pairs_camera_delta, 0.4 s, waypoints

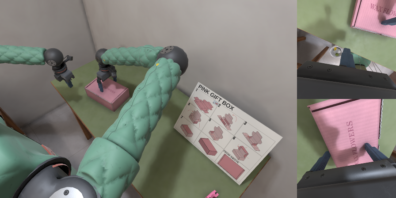R -250 -90 1232, -2 69 72, -58 58 -57, 109. L -450 -80 1133, 7 60 80, 81 43 -39, 0. Base. Camera 959, -2 -65 -76

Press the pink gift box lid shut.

R: position x=+28 y=-37 z=-66 rotation rx=-2.2 ry=-2.0 rz=-0.1 grip=+1 | L: position x=+0 y=-1 z=+0 rotation rx=-0.1 ry=+0.0 rz=+0.0 grip=+59 | base forward=+0 left=+0 turn_left=+0.0
